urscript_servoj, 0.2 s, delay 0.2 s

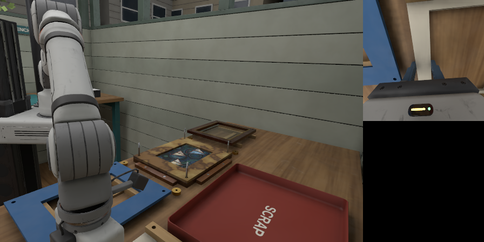R joints 64 65 60 0 54 -109, 370 -631 17, 0 0 -100, 71 -70 0, 38. Torso joints 521. Base. Camera 466 -892 351, 11 96 -26, 99 -10 5
servoj([1.1140, 1.1367, 1.0557, -0.0015, 0.9444, -1.9083])
rq_move(166)
set_torso([0.521])
set_base([0.000, 0.000, 0.0000])

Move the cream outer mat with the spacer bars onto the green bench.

servoj([1.1143, 1.1449, 1.0551, 0.0006, 0.9328, -1.9099])
rq_move(181)
set_base([0.000, 0.000, 0.0005])
